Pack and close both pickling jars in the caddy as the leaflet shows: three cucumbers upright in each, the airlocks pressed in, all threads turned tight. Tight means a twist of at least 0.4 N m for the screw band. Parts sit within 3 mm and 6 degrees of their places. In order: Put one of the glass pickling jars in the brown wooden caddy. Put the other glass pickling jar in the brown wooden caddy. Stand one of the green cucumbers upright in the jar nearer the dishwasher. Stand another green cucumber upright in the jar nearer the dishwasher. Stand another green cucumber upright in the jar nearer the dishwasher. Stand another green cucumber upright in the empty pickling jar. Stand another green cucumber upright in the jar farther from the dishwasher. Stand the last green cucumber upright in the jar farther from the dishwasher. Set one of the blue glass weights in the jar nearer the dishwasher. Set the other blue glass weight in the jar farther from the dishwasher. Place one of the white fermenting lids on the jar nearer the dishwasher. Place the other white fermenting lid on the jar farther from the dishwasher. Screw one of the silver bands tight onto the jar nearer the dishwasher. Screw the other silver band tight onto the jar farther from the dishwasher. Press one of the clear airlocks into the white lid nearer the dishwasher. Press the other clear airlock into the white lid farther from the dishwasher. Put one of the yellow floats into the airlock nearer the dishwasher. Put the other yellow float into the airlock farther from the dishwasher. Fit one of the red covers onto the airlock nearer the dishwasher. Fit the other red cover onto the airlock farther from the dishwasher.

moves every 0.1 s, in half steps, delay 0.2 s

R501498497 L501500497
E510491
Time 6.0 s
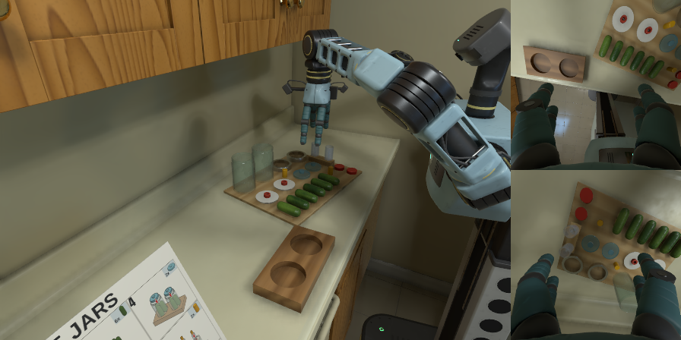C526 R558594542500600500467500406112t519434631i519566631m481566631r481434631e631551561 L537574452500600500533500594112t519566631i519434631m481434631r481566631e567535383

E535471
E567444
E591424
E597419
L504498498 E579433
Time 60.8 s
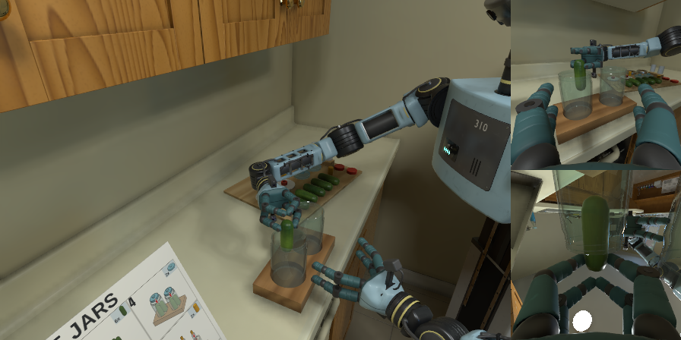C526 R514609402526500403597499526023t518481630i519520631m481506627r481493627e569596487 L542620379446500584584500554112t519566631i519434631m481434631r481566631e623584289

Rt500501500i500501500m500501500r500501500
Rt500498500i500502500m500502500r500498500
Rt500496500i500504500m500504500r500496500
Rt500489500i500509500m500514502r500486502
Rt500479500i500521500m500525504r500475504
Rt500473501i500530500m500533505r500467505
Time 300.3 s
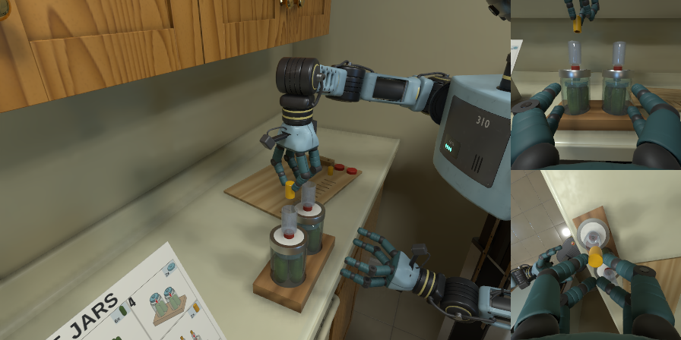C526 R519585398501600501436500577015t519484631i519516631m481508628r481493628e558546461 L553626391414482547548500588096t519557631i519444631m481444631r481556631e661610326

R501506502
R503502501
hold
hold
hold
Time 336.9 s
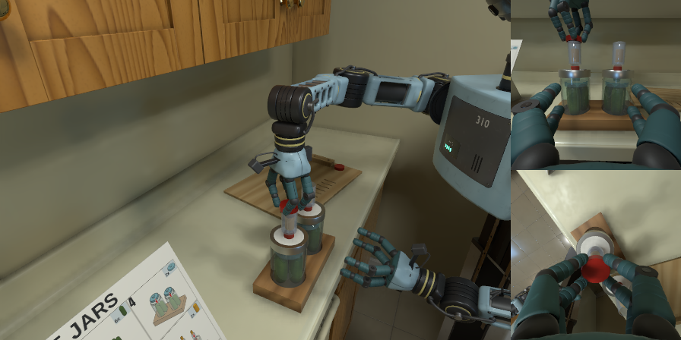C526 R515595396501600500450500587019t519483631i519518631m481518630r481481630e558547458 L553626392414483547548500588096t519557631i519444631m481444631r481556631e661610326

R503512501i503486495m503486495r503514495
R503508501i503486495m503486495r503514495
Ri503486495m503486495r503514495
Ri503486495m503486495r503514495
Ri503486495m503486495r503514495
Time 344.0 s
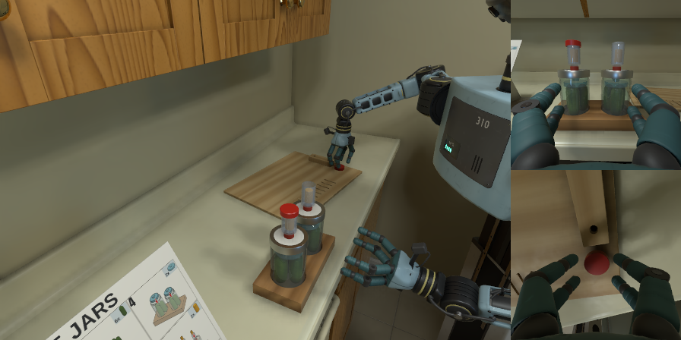C526 R582645546500600500577500564047t518469631i519531631m481532631r481468631e651560534 L554626392414483547548500588096t519557631i519444631m481444631r481556631e661611326

hold
hold
hold
R502500499t500505500i500494500m500494500r500506500
Rt500511500i500488500m500488500r500512500
Rt500511500i500488500m500488500
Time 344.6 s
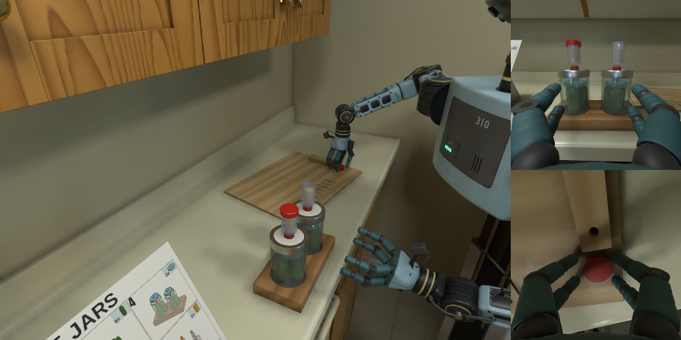C526 R581648546500600500577500564047t518469631i519531631m481531631r481468631e650560535 L554626392414483547548500588096t519557631i519444631m481444631r481556631e661611326

Rt500508500i500492500m500492500
Rt500503499i500495499m500495499r500505499
Rt500506498i500490497m500490497r500510497
Rt500509497i500485494m500484494r500515495
hold
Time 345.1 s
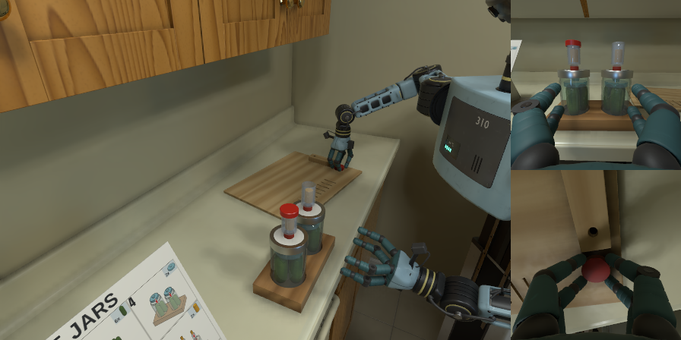C526 R582648546499600500577500564024t518480631i519520631m481520631r481480630e650560535 L554626392414483547548500588096t519557631i519444631m481444631r481556631e661611326

Ri500487495m500487495
Ri500488496
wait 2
R500472496e513504495
R497444493e522502491
R489416474500498500500e524500490
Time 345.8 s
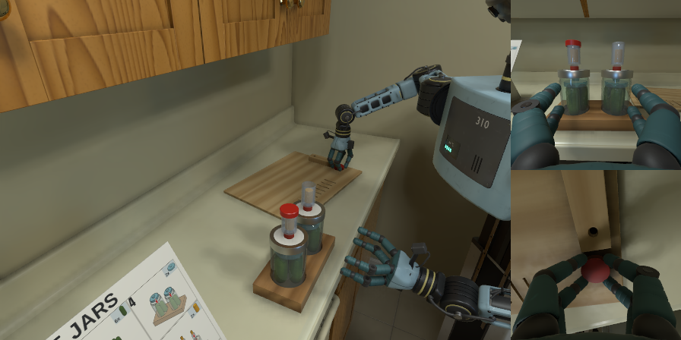C526 R582648546500600500577500564021t519481630i519518630m481518630r481481630e651560535 L553626392414483547548500588096t519557631i519444631m481444631r481556631e661611326

R480402452500496500500e515496494
R472400425499490498500e498498501
R462404407499484498500e481500508
R457414394499476498500e465498514
R454422387499470498500e452498520
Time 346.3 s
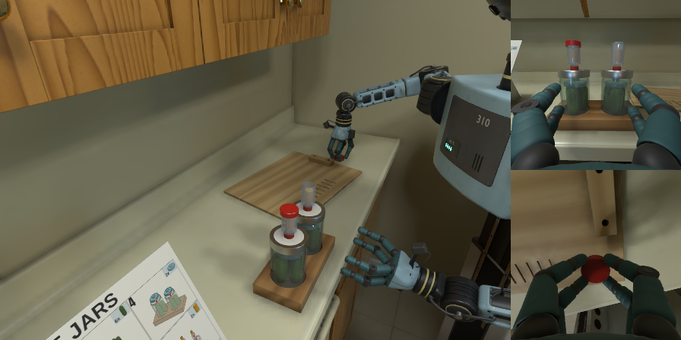C526 R578629537499600500574500568021t519481630i519518630m481518630r481481630e653560534 L554626392414482547548500588096t519557631i519444631m481444631r481556631e661610326

R453430381499466498500e438498523
R452436377500466500500e421498524
R450442373498464501500
R448446372498464501500
R449448370497464499500
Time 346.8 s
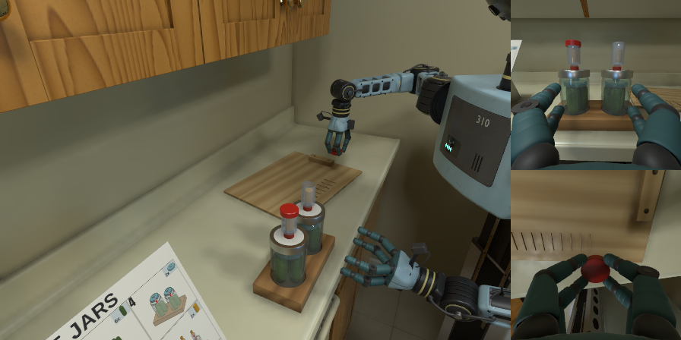C526 R569616516499600501559500581021t519481630i519518630m481518630r481481630e640560538 L554626392414483547548500588096t519557631i519444631m481444631r481556631e661610326

R449450370499464498500
R448452368499464498500
R448454368498464501500
R448454368498464501500e358470470
R448454368498464501500e358464454
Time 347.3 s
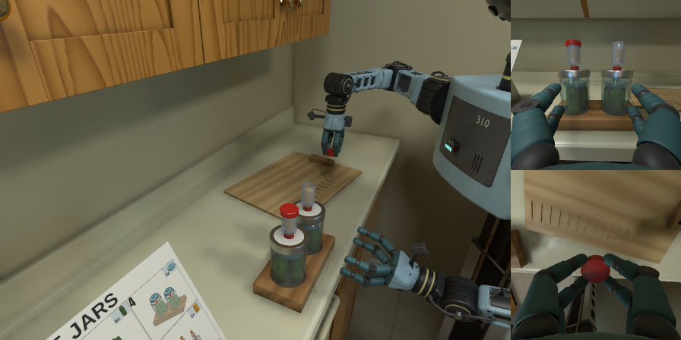C526 R558606491500600501538499593021t519481630i519518630m481518630r481481630e614556539 L553626392414483547548500588096t519557631i519444631m481444631r481556631e661610326

R450454367498464501500
R450456367498464501500
R450456367498466501500
R450456367498466501500
R450458367498466501500
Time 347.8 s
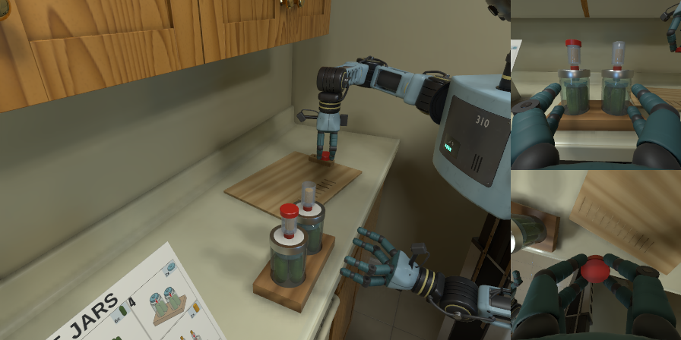C526 R546596463500600501511499599020t519481630i519518630m481518630r481481630e586549527 L553626392414483547548500588096t519557631i519444631m481444631r481556631e661610326

R450460367498464501500
R450464367498468501500e419468386
R451468369498472501500
R454480378498480501500
R461496393499486503500
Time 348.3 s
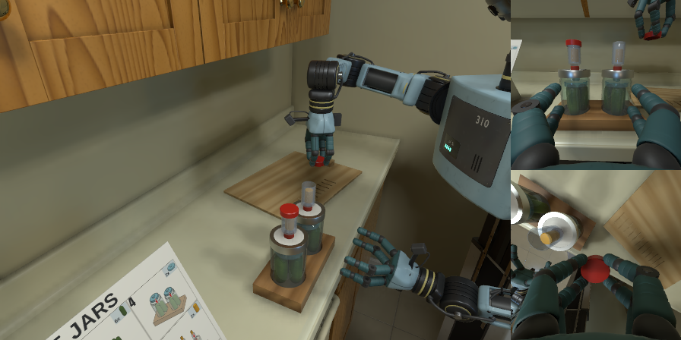C526 R535589437501600501489500599020t519481630i519518630m481518630r481481630e567543505 L553626392414483547548500588096t519557631i519444631m481444631r481556631e661610326

R473516424
R486530456
R497528482
hold
Rt500504498i501494498m501493498r501509497
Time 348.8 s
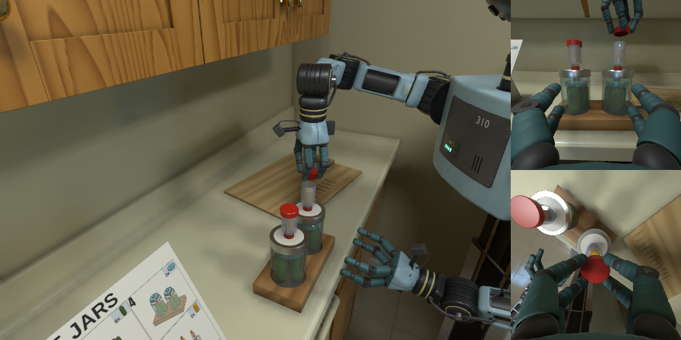C526 R530591422500600501483499599020t519481630i519518630m481518630r481481630e561543491 L553626392414483547548500588096t519557631i519444631m481444631r481556631e661610326

Ri501494498m501493498r501509497
Ri501494498m501493498r501509497
Rt499504499i501493498m501493498r501509497
hold
hold
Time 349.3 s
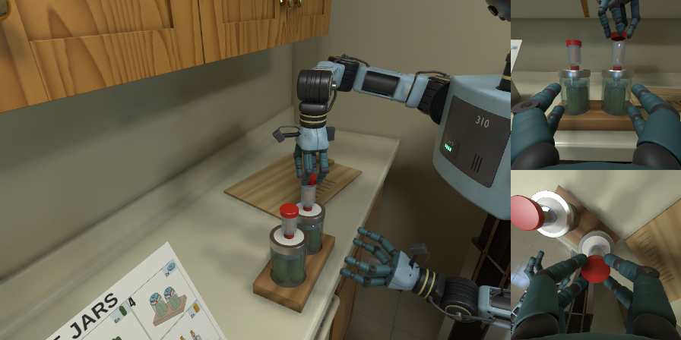C526 R530592422500600500483500599021t519481629i519519630m481519630r481481630e561544492 L553626392414483547548500588096t519557631i519444631m481444631r481556631e661610326

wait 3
R503500503
Ri501493498m501492497r501509497
hold
hold
R503498501
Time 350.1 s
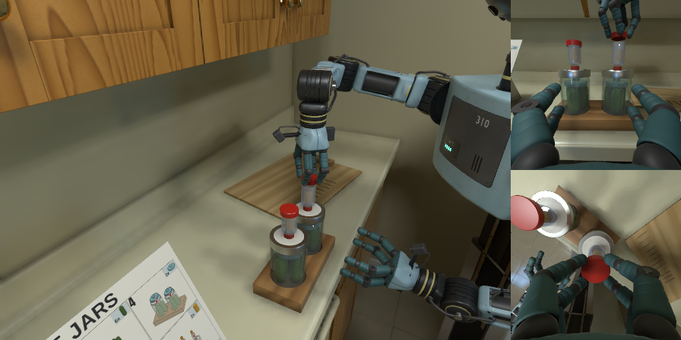C526 R530592422500600500483500599022t518481630i519519630m481519630r481481630e561544492 L553626392414483547548500588096t519557631i519444631m481444631r481556631e661610326

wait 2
R503500501
R503506501
R503510503498498501500
R503512503
R503512501
R503512501
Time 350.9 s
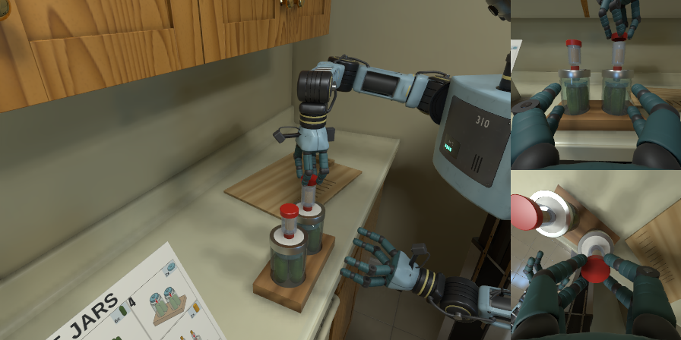C526 R530593422499600500482500598022t518481630i519519630m481519630r481481630e561545493 L553626392414483547548500588096t519557631i519444631m481444631r481556631e661610326

R503514501
R503514501
R503512501
R503510501
R502508499
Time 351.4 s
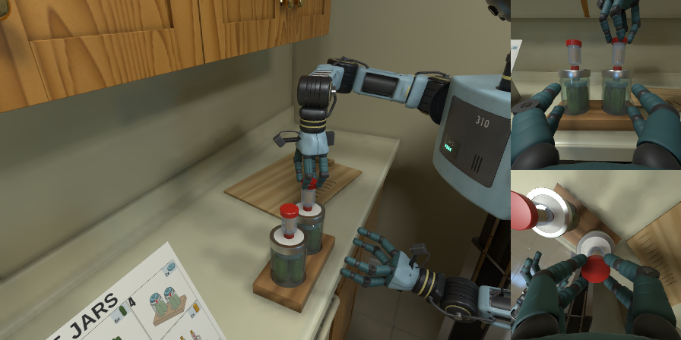C526 R530596423499600499482501598022t518481630i519519630m481519630r481481630e561546493 L553626392414483547548500588096t519557631i519444631m481444631r481556631e661610326

hold
hold
hold
R503500501t500503500i501495499m501494499r501507498
Rt500501500i500498500m500498500r500502500
Rt500499500i500501500m500501500r500499500
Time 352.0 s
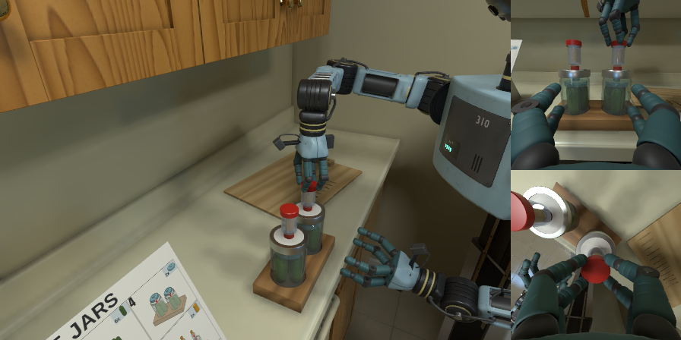C526 R530597422499600499482501598024t518480630i519520631m481520631r481480630e561546493 L553626392414483547548500588096t519557631i519444631m481444631r481556631e661610326

Rt500497500i500503500m500503500r500497500
Rt500495500i500505500m500505500r500495500
Rt500491500i500509500m500509500r500491500
Ri500508500
Rt500496500
Rt500499501r500498501
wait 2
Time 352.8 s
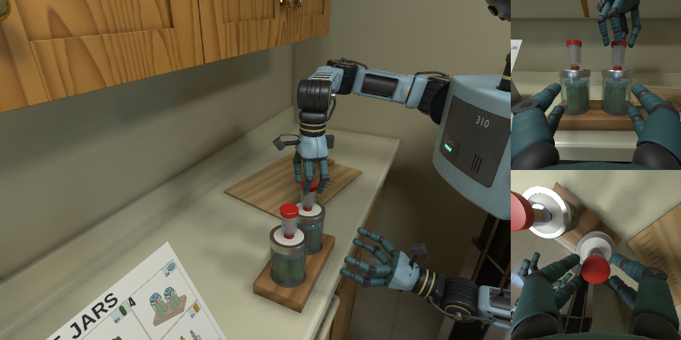C526 R530597422499600499482501598043t518471631i519530631m481529631r481471631e561546493 L553626392414483547548500588096t519557631i519444631m481444631r481556631e661610326

R504472500
R508448503t500494500i500506501m500506501r500494500
R518436512t500486500i500513501m500513501r500486500
R529442523i500512500
R545458536
R555472545
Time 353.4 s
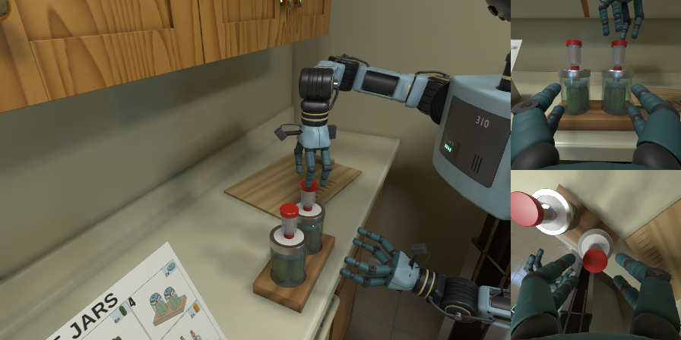C526 R532589424499600499482501598064t518459631i519539632m481539632r481460632e562543494 L553626392414483547548500588096t519557631i519444631m481444631r481556631e661610326

R562482550i500502500
R565486553m500501499
R567488553
R569488552
R567488553
